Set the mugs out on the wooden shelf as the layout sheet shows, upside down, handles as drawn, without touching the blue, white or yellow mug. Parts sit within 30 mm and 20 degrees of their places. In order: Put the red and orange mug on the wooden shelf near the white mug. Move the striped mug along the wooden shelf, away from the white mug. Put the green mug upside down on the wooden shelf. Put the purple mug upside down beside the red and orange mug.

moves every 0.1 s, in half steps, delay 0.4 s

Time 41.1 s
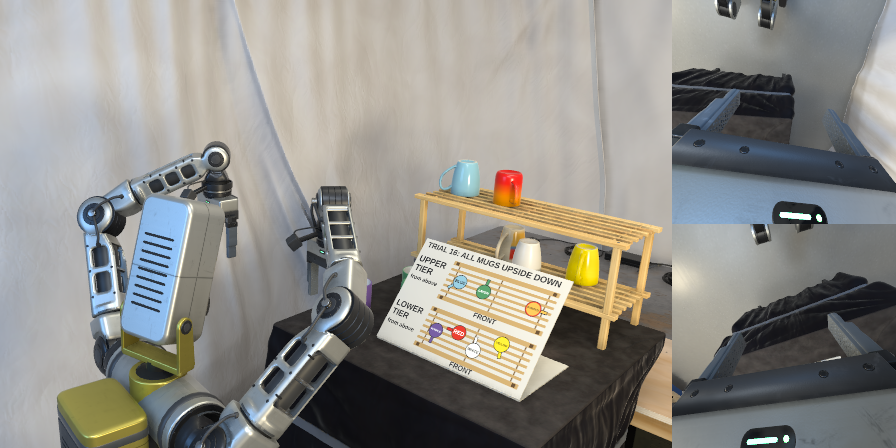C517 R499638567500600500439500579110e504617503 L434627614500600500439500579110e371606603

hold
R500496500 L500496500
R500488500e500488500 L500488500e500488500
R500476500e502476499 L500476500e498476501
R500466500e502464499 L500466500e498464501
R500458500e498458501 L500458500e502458499
R500448500e495454504 L500448500e505454496
R500448500e495456504 L500448500e503454497
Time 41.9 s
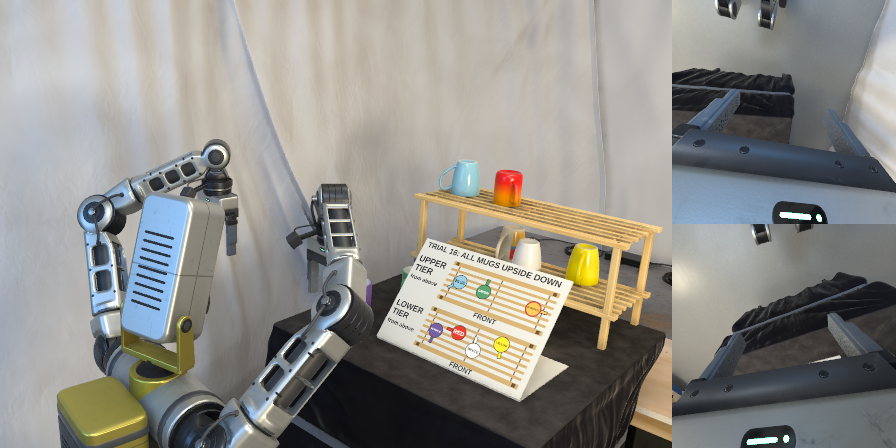C517 R499636567500600500439500579110e504616503 L434625614500600500439500579110e371605603

R500454500e498456501 L500456500e502458499
R500460500e500458500 L500460500e500460500
R500460500e500458500 L500458500e500458500
R500458500e500458500 L500456500e500458500
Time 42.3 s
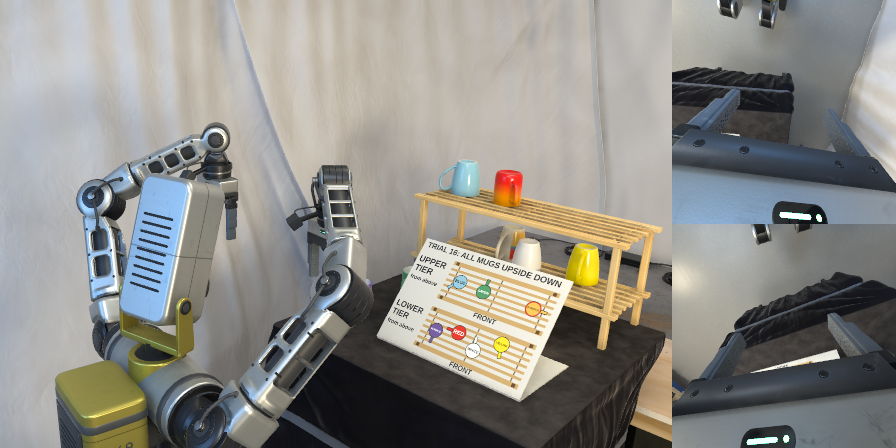C517 R499626567500600500439500579110e503607504 L434614614500600500439500579110e372596602

R500460500e502458499 L500460500e498458501
R500460500e502458499 L500462500e498458501
R500456500e500458500 L500456500e500458500
R500456500e498458501 L500456500e500458500
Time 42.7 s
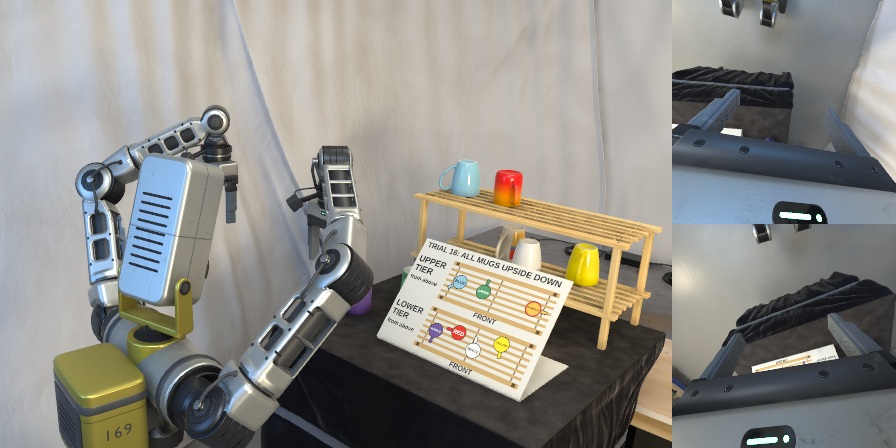C517 R499617567500600500439500579110e503598504 L434605614500600500439500579110e372587602

R500460500e500460500 L500460500e500460500
R500462500e502460499 L500464500e498460501
R500460500e502458499 L500460500e498458501
R500458500e500458500 L500456500e500458500
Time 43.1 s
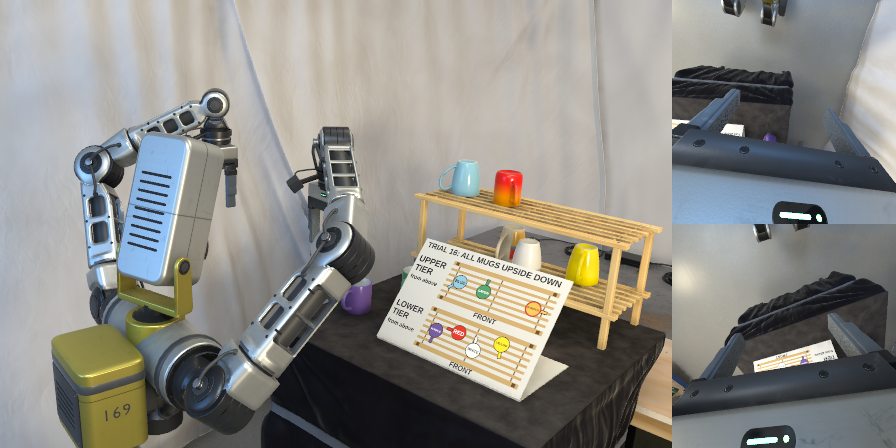C517 R499607567500600500439500579110e503588504 L434596614500600500439500579110e372578602

R500460500e500460500 L500458500e500458500
R500466500e503462497 L500466500e497460503
R500476500e507468496 L500476500e493468504
R500488500e503482497 L500488500e497482503
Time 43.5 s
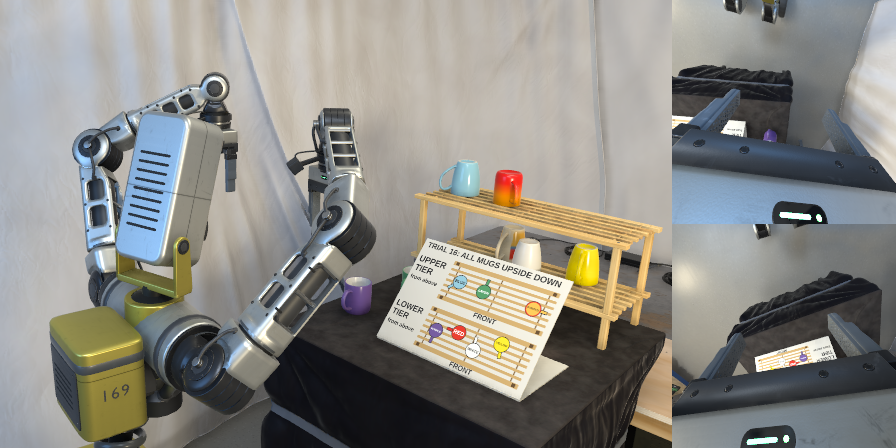C517 R499599567500600500439500579110e503579504 L434587614500600500439500579110e372569602

hold
hold
hold
hold
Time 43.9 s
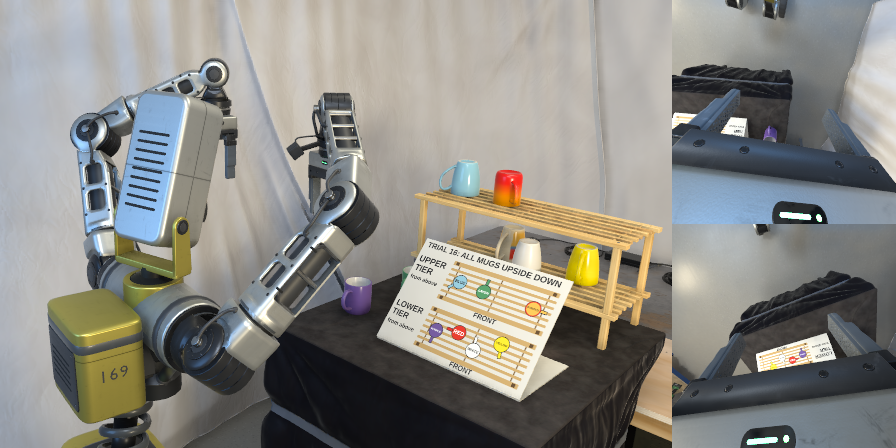C517 R499592567500600500439500579110e504571503 L434581614500600500439500579110e371561603

L499532498492498491500e474528532
L496566495482496478500e445556556
L494594489470494470500e424582562
L495606481464492465500e417606563
L500608469457492463500
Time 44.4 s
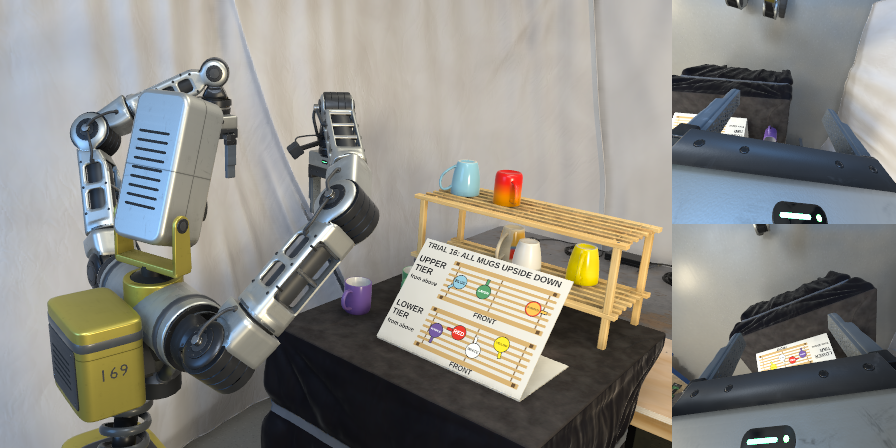C517 R499592567500600500439500579110e504571503 L434581614500600500439500579110e371560603

L502604462452494464500
L507596455448496468500
L511586450443498472500
L515576446443500477500
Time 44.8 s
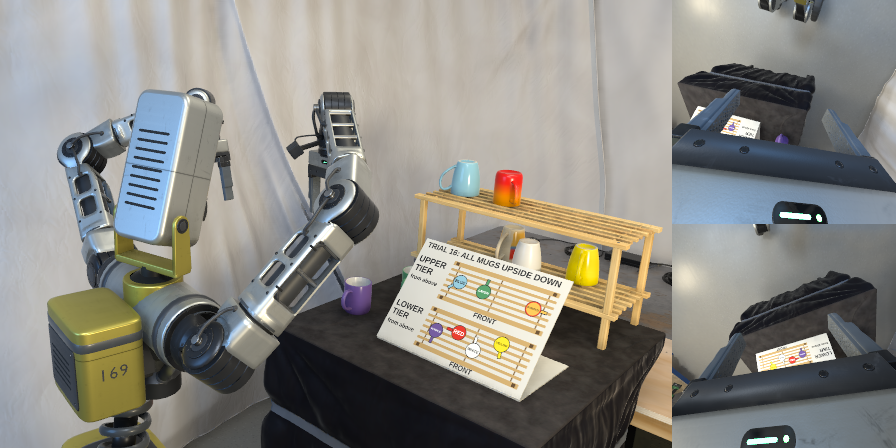C517 R499592567500600500439500579110e504571503 L433596612517597485438523575110e357577616

L518570444441504481500
L522564441440508487500
L524560441440510490500
L527554442441512494500e512580483
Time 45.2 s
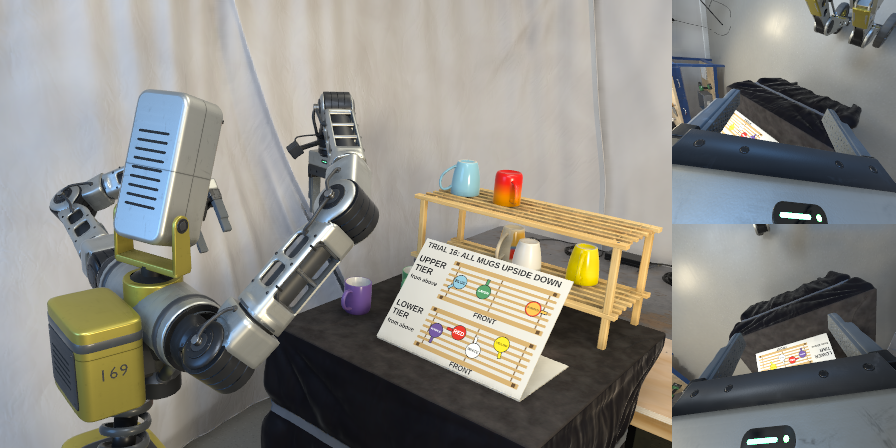C517 R499592567500600500439500579110e504571503 L434620602543575449447567553110e347612627

L530552445442514498500e525578487
L532548448442518501500
L535548448441520504500
L537546447444524507500
